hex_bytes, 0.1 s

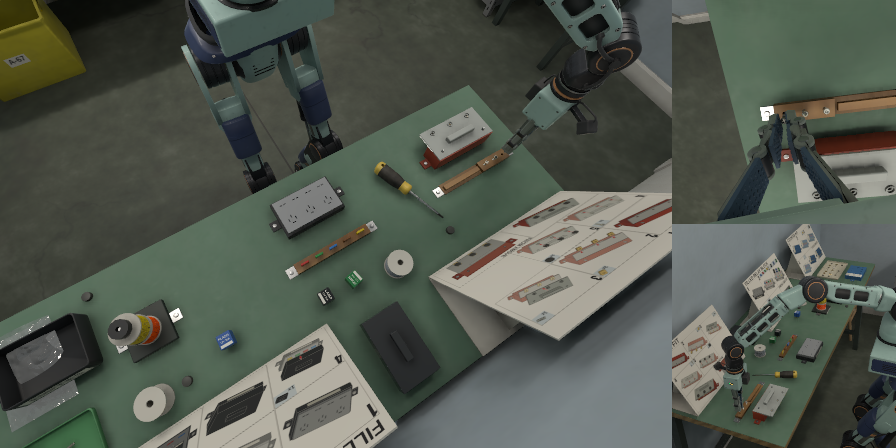R 462 641 441, 1 100 0, -77 1 -63, 8. Base. Camera 701, 4 94 33, 100 -5 0

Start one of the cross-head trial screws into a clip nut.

8018017A37F37F559BFFF800800800
